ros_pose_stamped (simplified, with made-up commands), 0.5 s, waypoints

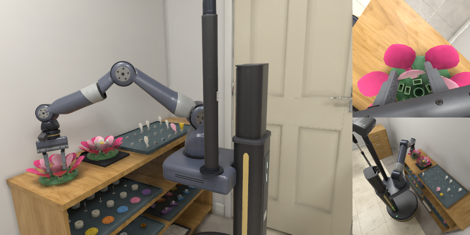R 498 421 69, -14 9 -99, 54 84 -1, 47. Base. Camera -411 939 468, 52 -82 -22, -85 -53 -4
pose: {position: {x: 0.4981, y: 0.4210, z: 0.0693}, orientation: {x: -0.281, y: -0.956, z: -0.021, w: 0.081}}
gripper: {position: 0.0471}
base: {forward: 0.0000, left: 0.0000, turn_left: 0.000}

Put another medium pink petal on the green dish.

pose: {position: {x: 0.4981, y: 0.4211, z: 0.0686}, orientation: {x: -0.282, y: -0.956, z: -0.020, w: 0.081}}
gripper: {position: 0.0507}
base: {forward: 0.0000, left: -0.0003, turn_left: 0.000}
